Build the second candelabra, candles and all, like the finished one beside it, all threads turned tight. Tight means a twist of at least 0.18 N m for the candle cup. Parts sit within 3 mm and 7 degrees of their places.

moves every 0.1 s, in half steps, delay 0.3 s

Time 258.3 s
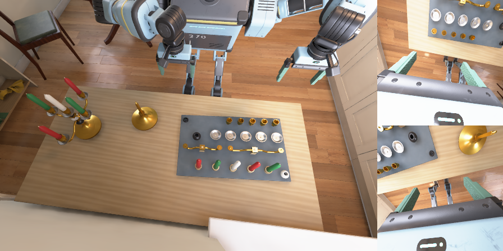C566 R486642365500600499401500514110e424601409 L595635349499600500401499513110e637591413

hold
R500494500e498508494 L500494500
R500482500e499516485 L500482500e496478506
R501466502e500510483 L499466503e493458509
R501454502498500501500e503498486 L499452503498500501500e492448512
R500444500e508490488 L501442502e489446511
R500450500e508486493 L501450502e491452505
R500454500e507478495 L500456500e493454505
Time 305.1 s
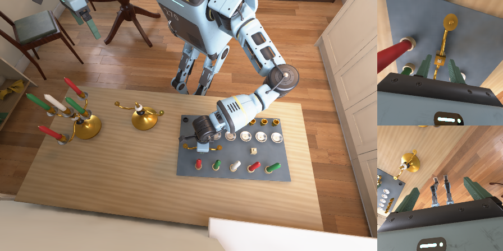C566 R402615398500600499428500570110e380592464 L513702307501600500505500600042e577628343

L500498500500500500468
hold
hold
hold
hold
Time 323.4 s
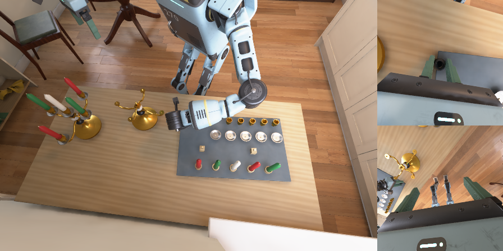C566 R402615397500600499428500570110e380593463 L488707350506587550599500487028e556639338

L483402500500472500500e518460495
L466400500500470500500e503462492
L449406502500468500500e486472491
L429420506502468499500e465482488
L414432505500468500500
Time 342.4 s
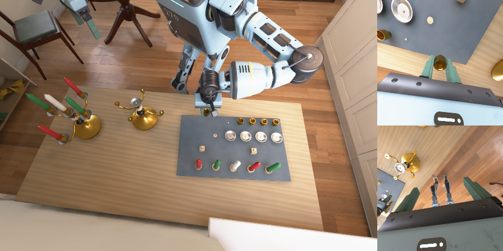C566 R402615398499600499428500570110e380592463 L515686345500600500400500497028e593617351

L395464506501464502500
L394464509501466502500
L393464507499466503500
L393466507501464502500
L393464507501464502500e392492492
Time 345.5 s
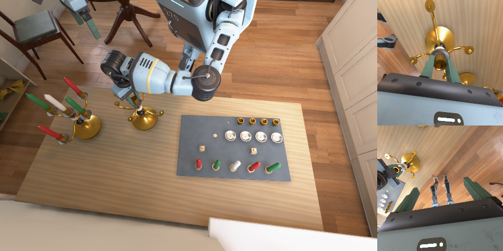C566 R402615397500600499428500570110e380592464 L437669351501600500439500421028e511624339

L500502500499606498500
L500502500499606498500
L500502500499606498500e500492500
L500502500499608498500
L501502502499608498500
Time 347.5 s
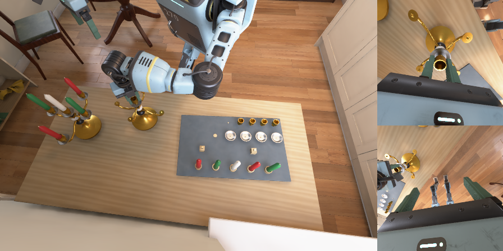C566 R402615398500600499428500570110e380592464 L437669351500600501591500542027e512619338

L501502502500540500500
L501502502499566498500
L501502502499592498500
L501502502499604498500e497494499
L501502502499606498500
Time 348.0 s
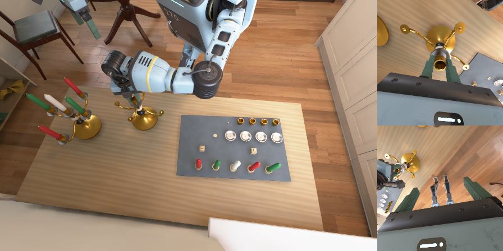C566 R402615397500600499428500570110e380592464 L437669351500600500600500501027e512618338

L501502502499606498500
L501502502499608496500
L501502502499608496500e496494501
L501502502499600496500
L501502502499562498500
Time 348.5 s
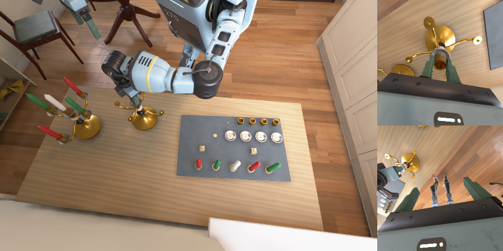C566 R402614397500600499428500570110e380593463 L437669351499600501558501418027e512618338

L501502502499522498500
hold
hold
L500500500500500500500
hold
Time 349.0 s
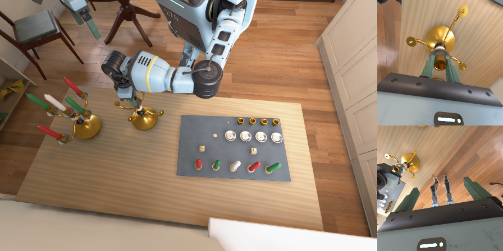C566 R402615397500600499428500570110e380593463 L437669351500600501503501400027e512617338

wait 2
L500500500498454501510
L501502502498408501500
L501502502500392500500e498502501
L500502500500392500500
L499500498499392503500
L500500500499392503500e500502500
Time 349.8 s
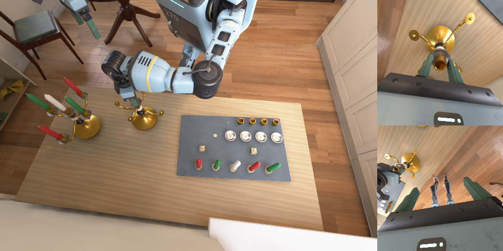C566 R402615398500600499428500570110e380593463 L437669351500600500536500407037e512618338

L500500500501392502500
L500500500501392502500
L500502500500390500500e498500501
L500500500500392500500
L500498500501392502500
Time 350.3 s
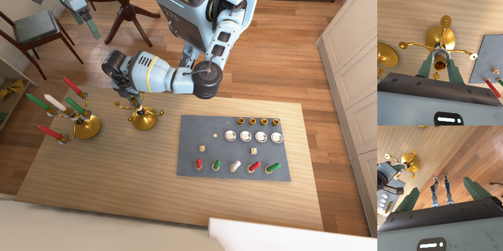C566 R402615398500600499428500570110e380593463 L437670351500600500600500490037e512619338

L500500500501392502500
L500500500501392502500e500500500
L500500500501392502500
L500500500500390500500
L500502500500390500500e498504501
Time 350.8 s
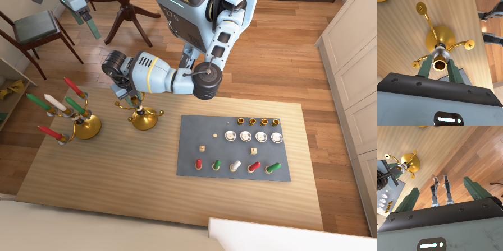C566 R402615398500600499428500570110e380593463 L437670351500600500561500579037e512620338

L500500500499392503500
L500500500499392503500
L500500500501392502500e498502501
L500500500501392502500
L500500500501392502500
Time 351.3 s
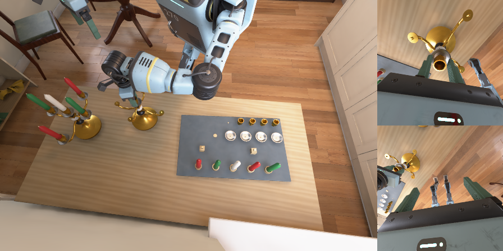C566 R402615398500600499428500570110e380593463 L437670351500600500474500596037e512621338

L500502500501392502500
L500500500501392502500e500502500
L500500500501392502500
L500498500501392502500
L500500500501392502500e498504501
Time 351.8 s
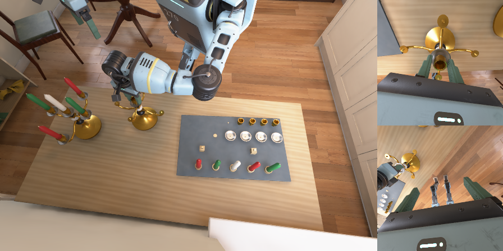C566 R402615398500600499428500570110e380593463 L437670351500600500402500519037e512623338

L500500500500392500500
L500500500500398500500
L500500500500436500500
hold
hold
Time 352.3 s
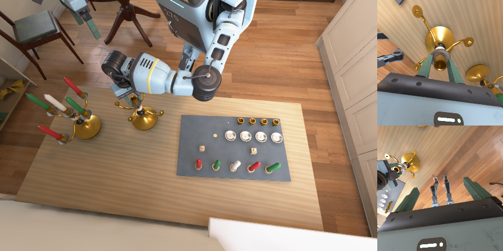C566 R402615398500600499428500570110e380593463 L437670351500600500432500427037e511624339

hold
L500502500500544500481
L500502500500590500500e504490499
L500500500500608500500
L501500502499608498500
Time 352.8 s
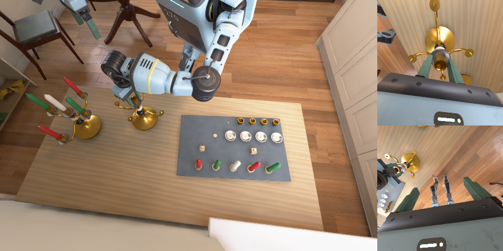C566 R402615398500600499428500570110e380593463 L437670351501600500446500416037e511624339

L500500500499608498500
L500500500499608498500
L500500500499610498500e501488497
L500500500499610498500
L500500500499608496500
